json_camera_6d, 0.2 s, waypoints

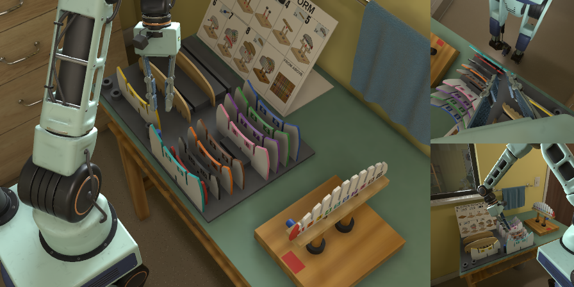R -128 -99 1314, 0 89 45, -100 -4 9, 23. Base. Camera 1195, -1 -61 -80
{"arm": {"position": [-0.128, -0.099, 1.314], "rotation": [-0.098, 0.448, -0.889, -0.995, -0.041, 0.089], "gripper": 0.023}, "base": [0.000, 0.000, 0.000]}

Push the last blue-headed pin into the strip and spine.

{"arm": {"position": [-0.144, -0.093, 1.350], "rotation": [-0.136, 0.494, -0.859, -0.990, -0.093, 0.103], "gripper": 0.023}, "base": [0.000, 0.000, 0.000]}
